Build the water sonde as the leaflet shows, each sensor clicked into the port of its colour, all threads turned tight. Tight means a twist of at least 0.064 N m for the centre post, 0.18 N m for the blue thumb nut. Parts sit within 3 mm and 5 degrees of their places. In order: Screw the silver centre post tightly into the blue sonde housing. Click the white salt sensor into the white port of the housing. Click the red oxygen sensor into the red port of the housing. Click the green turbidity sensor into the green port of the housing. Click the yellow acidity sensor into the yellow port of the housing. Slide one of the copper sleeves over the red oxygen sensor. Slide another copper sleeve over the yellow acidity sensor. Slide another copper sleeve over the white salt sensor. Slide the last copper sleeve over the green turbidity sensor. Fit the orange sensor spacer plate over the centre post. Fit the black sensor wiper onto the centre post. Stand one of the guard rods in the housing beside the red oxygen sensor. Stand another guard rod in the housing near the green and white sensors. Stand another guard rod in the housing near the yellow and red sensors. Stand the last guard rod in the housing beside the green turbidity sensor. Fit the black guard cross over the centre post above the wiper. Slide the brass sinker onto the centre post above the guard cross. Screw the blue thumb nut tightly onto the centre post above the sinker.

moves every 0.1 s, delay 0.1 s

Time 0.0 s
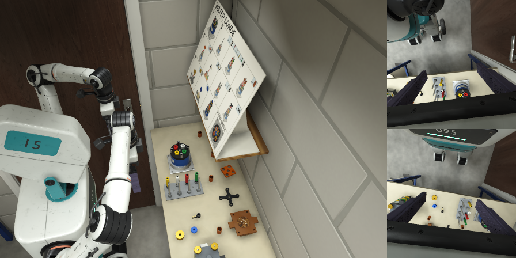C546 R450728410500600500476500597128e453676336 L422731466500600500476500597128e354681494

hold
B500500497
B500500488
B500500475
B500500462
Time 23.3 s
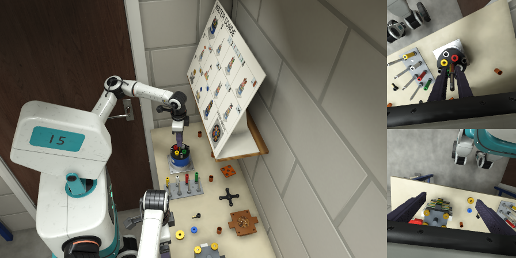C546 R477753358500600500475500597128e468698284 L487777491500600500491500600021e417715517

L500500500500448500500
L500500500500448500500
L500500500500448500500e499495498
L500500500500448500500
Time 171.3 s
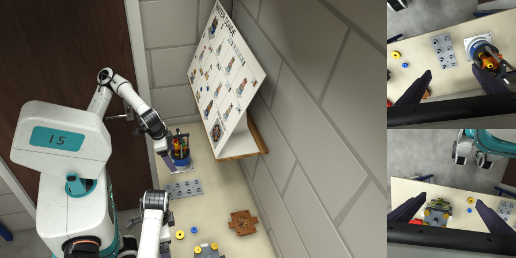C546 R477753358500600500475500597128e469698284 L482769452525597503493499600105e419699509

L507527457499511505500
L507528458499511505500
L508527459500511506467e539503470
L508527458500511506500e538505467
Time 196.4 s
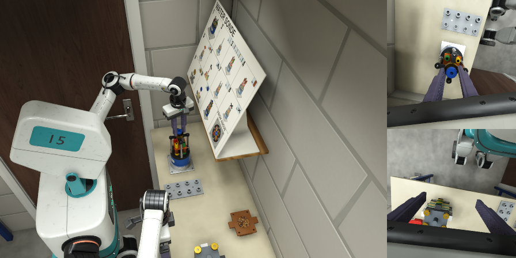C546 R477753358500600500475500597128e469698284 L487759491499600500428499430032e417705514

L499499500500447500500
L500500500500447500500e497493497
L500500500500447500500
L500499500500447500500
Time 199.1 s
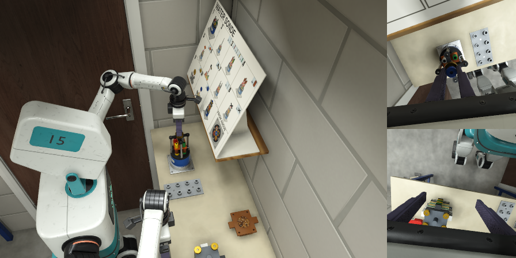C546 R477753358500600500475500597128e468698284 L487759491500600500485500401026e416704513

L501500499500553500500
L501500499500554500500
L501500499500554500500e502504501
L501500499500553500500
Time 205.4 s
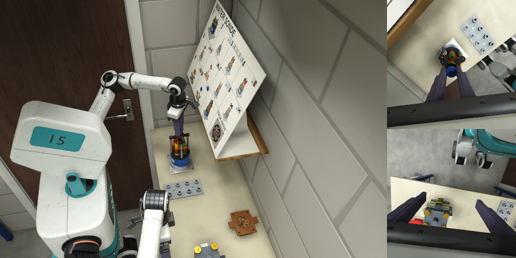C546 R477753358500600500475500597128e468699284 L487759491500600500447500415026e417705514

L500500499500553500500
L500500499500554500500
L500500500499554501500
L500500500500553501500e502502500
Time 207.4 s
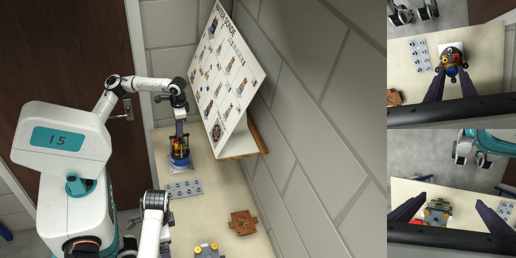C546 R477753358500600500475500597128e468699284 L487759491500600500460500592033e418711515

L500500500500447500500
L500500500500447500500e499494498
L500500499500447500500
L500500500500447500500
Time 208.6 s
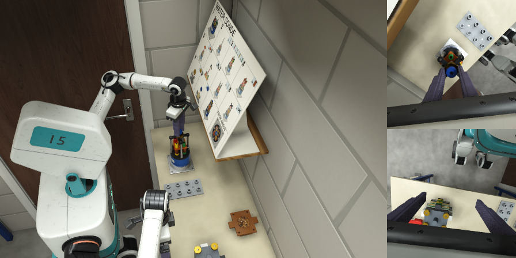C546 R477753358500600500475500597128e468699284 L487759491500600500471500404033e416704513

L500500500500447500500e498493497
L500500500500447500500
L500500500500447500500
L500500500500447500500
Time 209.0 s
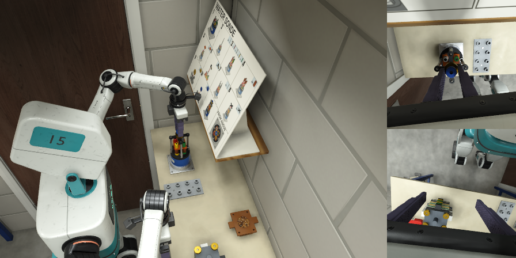C546 R477753358500600500475500597128e468699284 L487759491500600500550500413033e416702512

L500500500500447500500e498491496
L500500500500450500500
L500500500500469500500
L500500500500490500500
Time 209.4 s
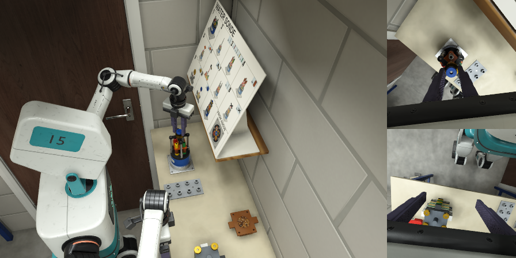C546 R477753358500600500475500597128e468698284 L487759491500600500593500463033e415699511

hold
L500500500500500500467
hold
hold
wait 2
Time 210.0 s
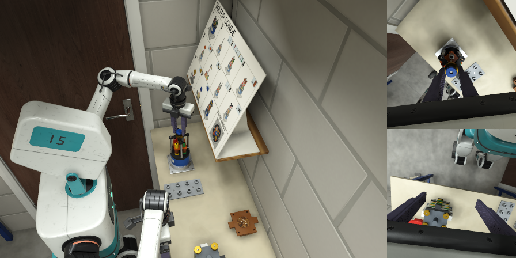C546 R477753358500600500475500597128e468699284 L487759491500600500593500464026e415699511

hold
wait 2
L500500500500523500500
L500500500500546500500
L500500500500553500500e502505502
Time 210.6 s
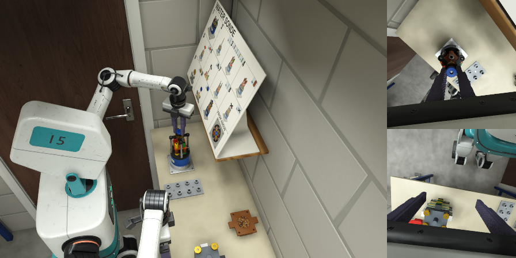C546 R477753358500600500475500597128e468699284 L487759491500600500582500443026e415701512

L500500500500553500500
L500500500500553500500
L500500500500553500500
L500500500500553500500e502504502
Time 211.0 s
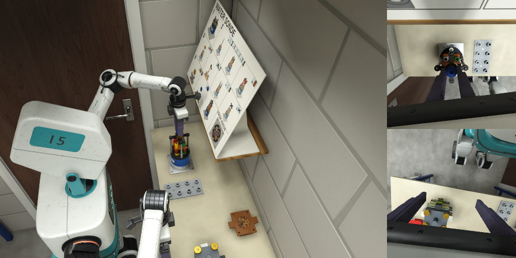C546 R477753358500600500475500597128e468699284 L487759491500600500515500401026e416704513

L500500499500553500500
L500500499500553500500
L500499500500553500500
L500499500500553500500e501504501
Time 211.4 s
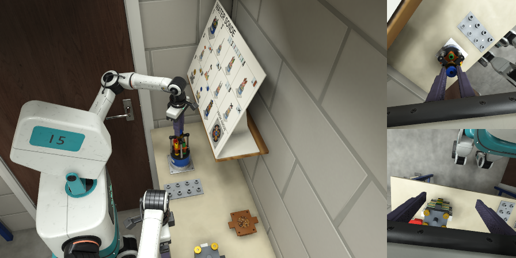C546 R477753358500600500475500597128e469698284 L487759491500600500439500421026e417706514

L500499499500554500500
L500499499500554500500
L500499499500553500500e502504501
L500499499500553500500
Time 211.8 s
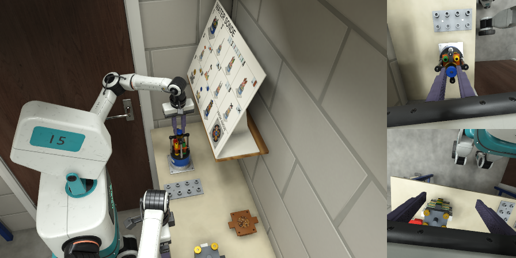C546 R477753358500600500475500597128e468699284 L487759491500600500400500490026e418708515

L500499499500553500500
L500499499500553500500e502503501
L500499499500553500500
L500499499500554500500
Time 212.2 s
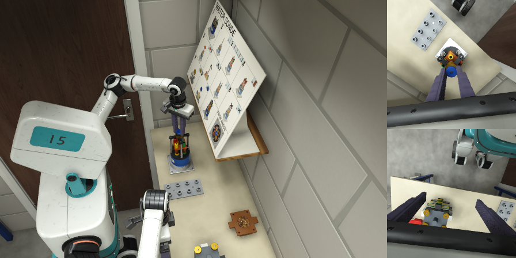C546 R477753358500600500475500597128e469698284 L487759491500600500424500565026e418710515

L500499499500554500500e502503500
L500499500500553500500
L500499500500549500510
L500499500500531500507
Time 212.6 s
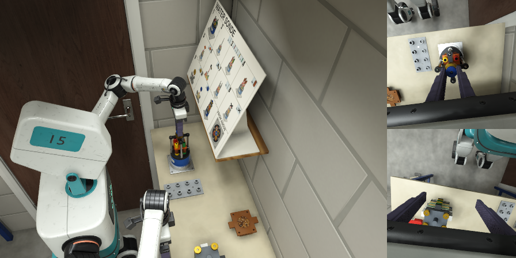C546 R477753358500600500475500597128e468699284 L487759491500600500495500600026e419713516

hold
hold
L500500500500496500500
L500500500500478501500
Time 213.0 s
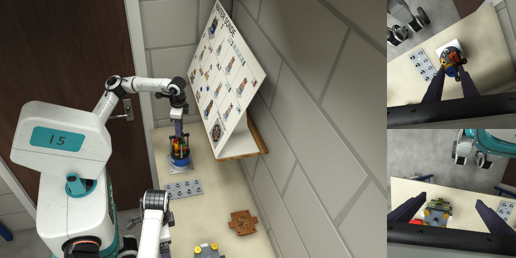C546 R477753358500600500475500597128e468699284 L487759491501600500512500599033e419713516

L500500500500457501500e499494498
L500500500500448500500
L500500500500447500500
L500501500500447500500e498495499
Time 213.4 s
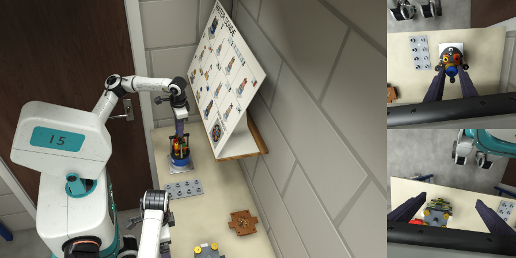C546 R477753358500600500475500597128e468699284 L487759491500600500451500587033e419711515

L500500500500447500500
L500499500500447500500
L500500500500447500500e497495499
L500500500500447500500
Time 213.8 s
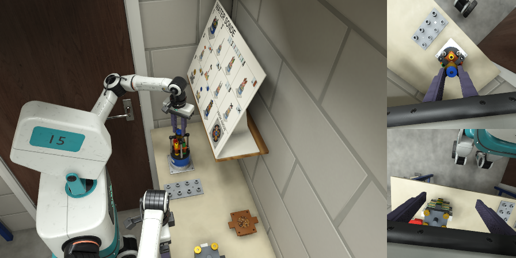C546 R477753358500600500475500597128e468698284 L487759491500600500403500525033e418709515

L500500500500447500500
L500500500500446500500e497494498
L500500500500446500500
L500500500500447500500
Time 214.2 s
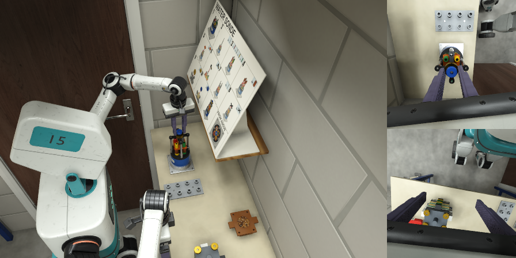C546 R477753358500600500475500597128e468699284 L487759491499600500416499446033e417706514

L500500500500447500500
L500500500501447500500e497492498
L500500500501447500500
L500500499500447500500
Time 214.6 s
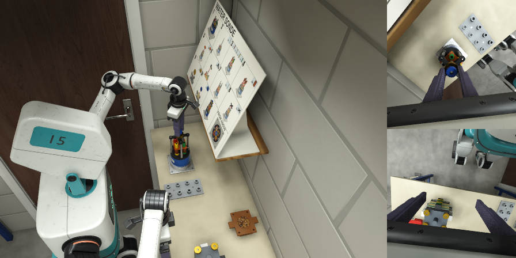C546 R477753358500600500475500597128e469698284 L487759491500600500481500402033e417704513

L500500500500447500500e497494497
L500500500500447500500
L500500500500447500500
L500500500500447500500e497492497
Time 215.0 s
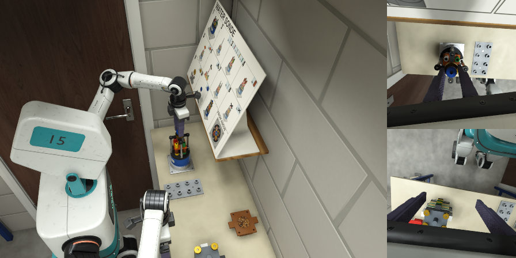C546 R477753358500600500475500597128e468699284 L487759491500600500558500419033e416701512

L500500500501450500500
L500500500501469500500
hold
L500500500500499500500
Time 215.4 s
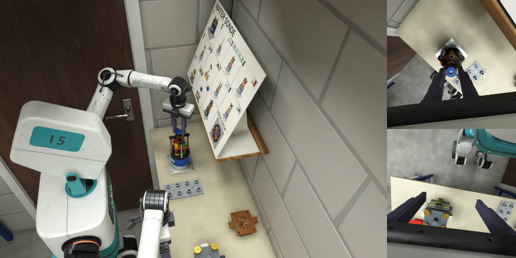C546 R477753358500600500475500597128e468698284 L487759491500600500593500464033e415699511

L500500500500500500467
hold
hold
hold
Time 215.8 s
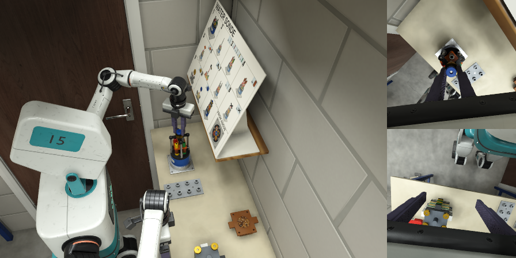C546 R477753358500600500475500597128e468698284 L487759491500600500593500464025e415699511

L500500500
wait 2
L500500500500521500500
L500500500500542500500
L500500500499549500500e501505503
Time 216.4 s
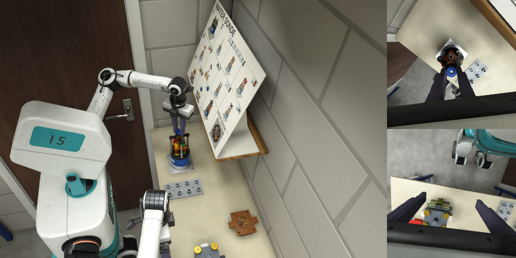C546 R477753358500600500475500597128e468699284 L487759491500600500578500437025e415701512

L500500500499549500500
L501500500500549500500
L501500500500550500500
L500500500499550500500
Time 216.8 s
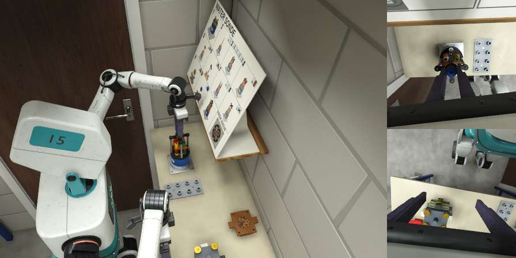C546 R477753358500600500475500597128e469698284 L487759491500600500513500401025e416703513

L500500499500549500500e501504501
L501500499500549500500
L501500499499549500500
L500500499499550500500
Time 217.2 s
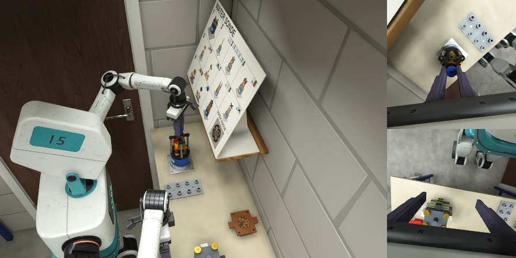C546 R477753358500600500475500597128e468699284 L487759491500600500442500418025e417706514

L500500499499550500500e501503501
L500499499499550500500
L500499499500550500500
L500499499500550500500
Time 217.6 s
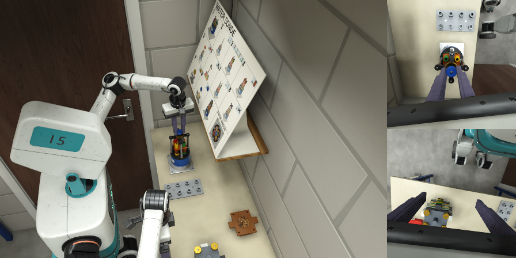C546 R477753358500600500475500597128e468699284 L487759491500600500402500480025e417708515

L500499499500550500500e502503501
L500499499500550501500
L500499499500550501500
L500500499500551500500
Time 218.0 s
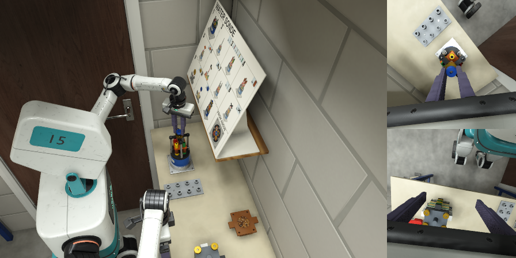C546 R477753358500600500475500597128e468698284 L487759491500600500414500552025e418710515

L500500499500550500500e501502500
L500500500500545500500
L501499500500537500500
L501500500500527500500
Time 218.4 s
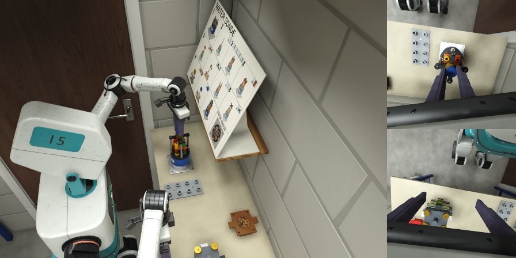C546 R477753358500600500475500597128e468699284 L487759491500600500464500593025e419712515

L500500499500520500500
L500500499500513500500
L500500499500509500500
hold
